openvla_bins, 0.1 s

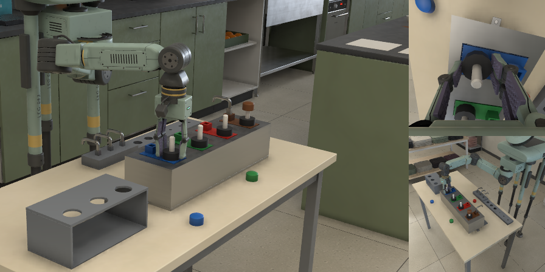R -85 36 1785, -5 95 32, -93 -16 34, 47. Base. Camera 753, 5 -95 -32

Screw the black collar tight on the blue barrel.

128 128 128 127 147 134 82 128 128 128
